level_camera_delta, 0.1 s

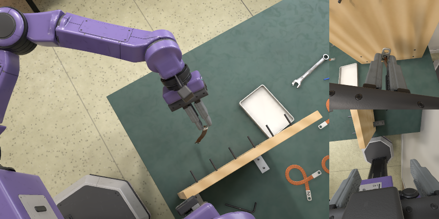R 59 544 -58, 0 100 0, 58 0 -82, 94. L 87 795 180, 49 62 -62, -87 35 -34, 13. Camera 1094, -1 97 26, 100 1 0

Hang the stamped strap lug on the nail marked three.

R500500500 L505442495468493509487
